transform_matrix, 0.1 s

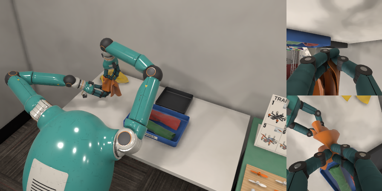R 481 64 235, 21 0 -98, 87 -45 19, 0, tips 0 -13 145, 12 1 146, -12 2 146. L 484 112 93, 47 -78 -42, 86 51 1, 0, tips 0 2 144, 12 2 145, -12 -3 147. Base. Camera -632 -590 1163, 71 29 -64, 42 -91 5
right matrix: 0.438 0.874 0.211 0.481 0.895 -0.447 -0.004 0.064 0.091 0.191 -0.977 0.235; gripper: 0.000; thumb: 0.000 -0.013 0.145; index: 0.012 0.001 0.146; middle: -0.012 0.002 0.146
left matrix: -0.209 0.859 0.467 0.484 0.368 0.512 -0.776 0.112 -0.906 0.010 -0.424 0.093; gripper: 0.000; thumb: 0.000 0.002 0.144; index: 0.012 0.002 0.145; middle: -0.012 -0.003 0.147
base: 0.000 0.000 0.000

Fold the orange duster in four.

right matrix: 0.437 0.874 0.212 0.480 0.895 -0.447 -0.003 0.064 0.092 0.191 -0.977 0.235; thumb: 0.000 0.012 0.131; index: 0.012 -0.016 0.136; middle: -0.012 -0.017 0.135
left matrix: -0.194 0.885 0.424 0.483 0.396 0.466 -0.791 0.120 -0.898 0.015 -0.441 0.097; thumb: 0.000 -0.021 0.129; index: 0.012 0.019 0.136; middle: -0.012 0.018 0.135
